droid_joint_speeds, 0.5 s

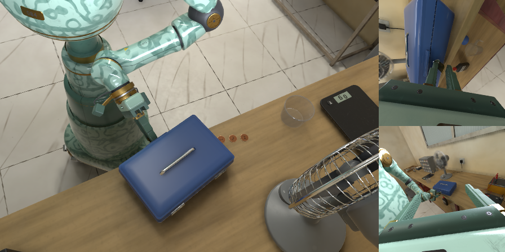R joints 38 27 -21 103 -99 94 -76, 422 -66 394, -11 97 -21, 99 10 -4, 110. L joints -14 33 -39 113 0 -116 -127, 272 349 37, 44 69 -57, -33 -47 -82, 20. Torso joints 503. Camera 594 502 747, -48 -8 -87, -30 95 8

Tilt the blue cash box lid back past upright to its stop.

[0.00, 0.00, 0.00, -0.01, 0.00, 0.00, 0.00, 0.00, -0.16, 0.08, 0.15, 0.33, 0.09, -0.14, -0.04, 0.45, 0.000]
